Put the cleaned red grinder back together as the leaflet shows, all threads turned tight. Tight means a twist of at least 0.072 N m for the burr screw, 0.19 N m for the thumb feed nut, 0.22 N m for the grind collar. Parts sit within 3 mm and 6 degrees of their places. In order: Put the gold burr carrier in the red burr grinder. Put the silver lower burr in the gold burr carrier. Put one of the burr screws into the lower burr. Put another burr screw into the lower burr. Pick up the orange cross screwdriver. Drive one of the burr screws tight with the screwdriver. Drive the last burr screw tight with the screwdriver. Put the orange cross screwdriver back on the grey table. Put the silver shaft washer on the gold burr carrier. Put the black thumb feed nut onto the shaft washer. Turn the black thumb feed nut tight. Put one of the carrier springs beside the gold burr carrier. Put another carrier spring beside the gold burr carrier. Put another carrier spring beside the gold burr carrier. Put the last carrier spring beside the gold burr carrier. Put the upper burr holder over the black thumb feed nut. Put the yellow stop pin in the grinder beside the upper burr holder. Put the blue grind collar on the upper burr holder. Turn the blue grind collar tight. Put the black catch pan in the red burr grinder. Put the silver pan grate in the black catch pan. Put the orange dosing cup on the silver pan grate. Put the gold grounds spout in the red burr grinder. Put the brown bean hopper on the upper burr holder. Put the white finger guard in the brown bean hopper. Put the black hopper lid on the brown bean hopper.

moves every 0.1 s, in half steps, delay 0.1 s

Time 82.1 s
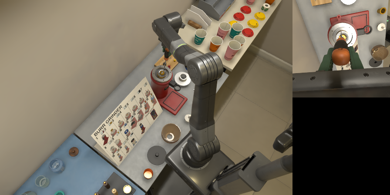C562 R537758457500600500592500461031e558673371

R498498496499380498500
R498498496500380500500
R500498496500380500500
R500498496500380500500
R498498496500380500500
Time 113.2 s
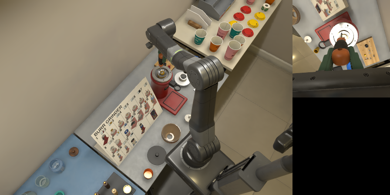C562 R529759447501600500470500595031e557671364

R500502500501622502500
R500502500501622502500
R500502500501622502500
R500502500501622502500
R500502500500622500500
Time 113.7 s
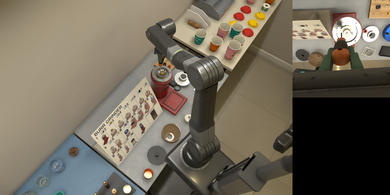C562 R529759448500600500572500569031e557671365

R500502500500622500500
R502502499501622502500
R504502498501622502500
R504502498501622502500
R502502499500622500500
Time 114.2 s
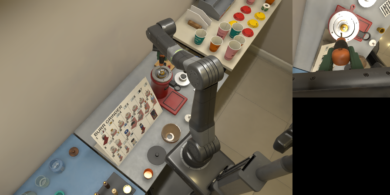C562 R529759448500600500589500455031e557671365

R502502499500622500500
R501502497500620500500
R503502496500620500500
R503502496500622500500
R503500496500614500500
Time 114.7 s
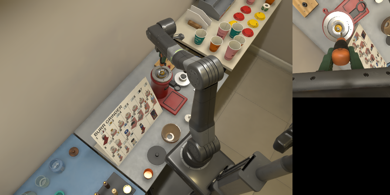C562 R530760448500600500500500400031e557671365

R502494495500572500500
R500488496500520500500
R501488497500456500500
R500492500500406500500
R500496500500384500500
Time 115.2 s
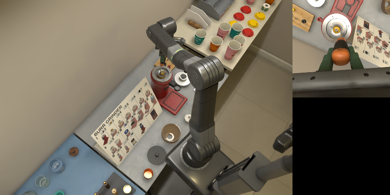C562 R530758448500600500514500401031e558671365

R499498498500382500500
R498498496500380500500
R498498496500380500500
R499498498500380500500
R501498497500380500500
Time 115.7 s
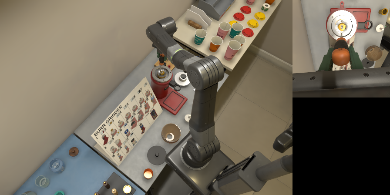C562 R529758448500600500595500468031e557671365

R501498497500380500500
R500498496500380500500
R500498496500380500500
R500498496500380500500
R500498496500380500500
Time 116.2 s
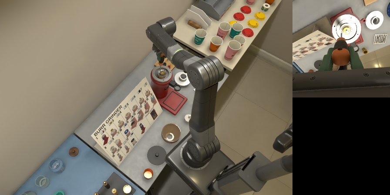C562 R529758448500600500571500571031e558670364

R500498496500380500500
R503498496500378500500
R503498496502378499500
R503498496502380499500
R503498496500380500500
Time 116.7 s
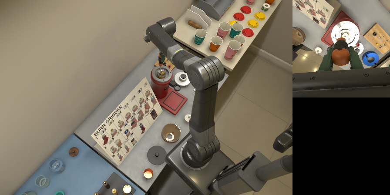C562 R529758447500600500467500595031e558670364

R503498496500380500500
R501498497500380500500
R501498497500380500500
R504500498500388500500
R504498498500428500500
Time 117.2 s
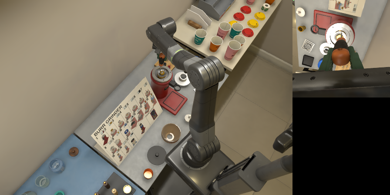C562 R530758447500600500400500508031e558670364

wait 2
R501498497500500500500
hold
R501500497
R501506497
R501512497500508500500
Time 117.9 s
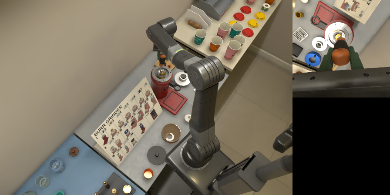C562 R530759447500600500400500503031e558670364

R499510498500548500500
R498504496500594500500
R498502496500616500500
R498502496501620502500
R499502498501622502500
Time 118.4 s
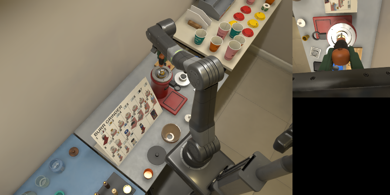C562 R529760447500600500432500573031e557670364

R497502499500622500500
R498502501500622500500
R500502500501622502500
R500502500501622502500
R500502500501622502500
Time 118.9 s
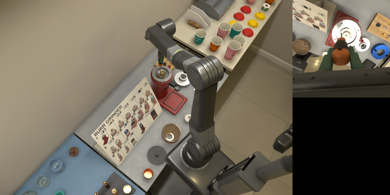C562 R529760448500600500536500593031e557671365

R500502500500622500500
R500502500501622502500
R502502499501620502500
R502502499501620502500
R502502499500622500500
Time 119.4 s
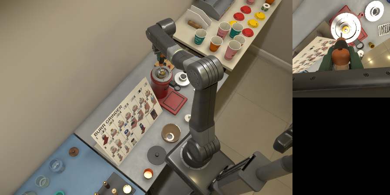C562 R529760448500600500599500510031e557671365

R502502499500622500500
R501502497500622500500
R503502496501622502500
R503502496501622502500
R501502497500622500500
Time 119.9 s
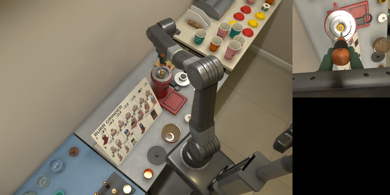C562 R530760448500600500543500410031e557671365

R501502497500622500500
R501500497500614500500
R501494497500572500500
R501488497500520500500
R501488497500456500500
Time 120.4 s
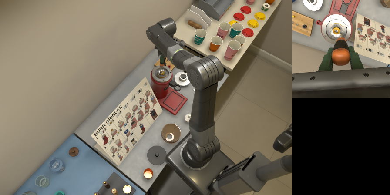C562 R530758448500600500485500401031e557671365

R501492497500406500500
R499496498500384500500
R499498498501380502500
R499498498500380500500
R499498498500380500500
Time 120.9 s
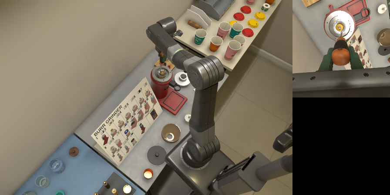C562 R530758448500600500572500430031e558671364

R498498496500380500500
R501498497500380500500
R500498496500380500500
R500498496500380500500
R500498496500380500500
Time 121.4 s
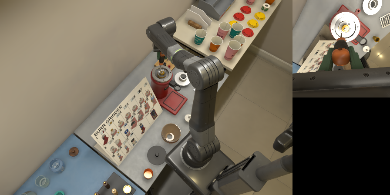C562 R529758448500600500590500544031e558671364

R501498497500380500500
R501498497500380500500
R500498496502380499500
R500498496502378499500
R502498495500378500500
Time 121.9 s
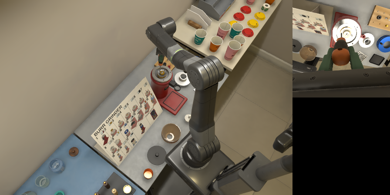C562 R529758448500600500500500600031e557670364

R503498496500380500500
R504498498500380500500
R503498496500380500500
R503500496500380500500
R503498496500380500500
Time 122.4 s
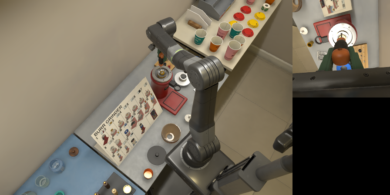C562 R529758447500600500410500544031e558670364

R504498498500388500500
R502498499500428500500
hold
hold
R501498497501500502500
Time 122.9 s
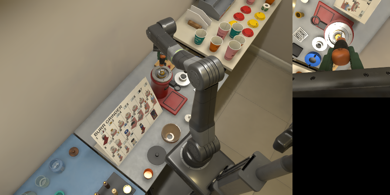C562 R530758448500600500400500503031e558670364

hold
hold
R501506497
R501512497500508500500
R500508496500548500500
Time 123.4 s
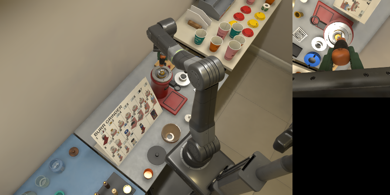C562 R530760448500600500400500505031e558670364

R498502496500594500500
R498502496500616500500
R499502498500620500500
R499502498500620500500
R499502498501622502500
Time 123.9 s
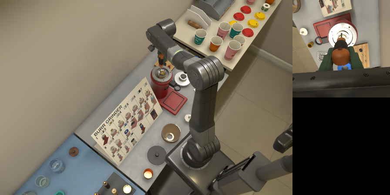C562 R529760447500600500459500591031e557671364

R499502498501622502500
R498502501500620500500
R498502501498620501500
R500502500501622502500
R502502499501622502500
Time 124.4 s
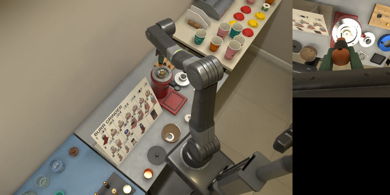C562 R529760448500600500564500576031e557671365

R500502500501620502500
R500502500501620502500
R500502500501622502500
R502502499501622502500
R502502499501620502500
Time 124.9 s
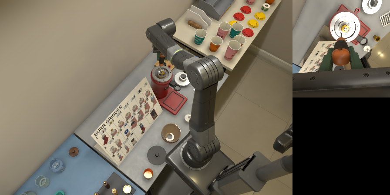C562 R529760448500600500599500487031e557671365

R502502499500620500500
R502502499500622500500
R503502496501622502500
R503502496503620501500
R503502496500620500500
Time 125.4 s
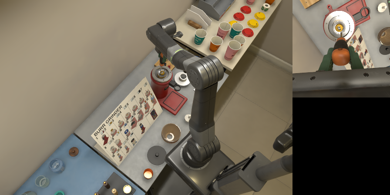C562 R530760448500600500532500405031e557671365

R501500497500614500500
R501494497500572500500
R501488497500518500500
R501488497500456500500
R501492497500406500500
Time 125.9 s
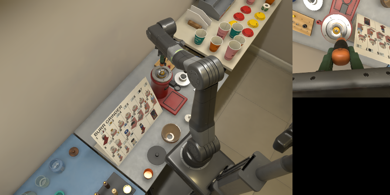C562 R530758448500600500503500400031e558670364

R499496498500384500500
R499498498500380500500
R499498498500380500500
R499498498500380500500
R499498498500380500500
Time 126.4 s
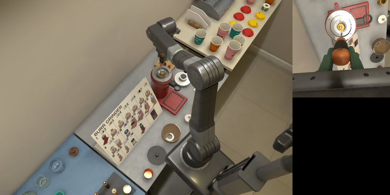C562 R529758448500600500591500458031e558671364

R501498497500380500500
R500498496500380500500
R500498496500380500500
R500498496499380498500
R501498497502380499500
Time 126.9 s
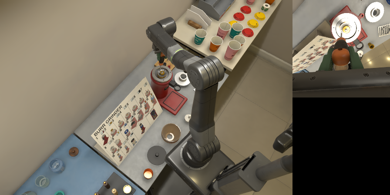C562 R529758448500600500578500563031e557671365

R501498497500380500500
R502498495500380500500
R500498496500380500500
R500498496500380500500
R503498496500380500500
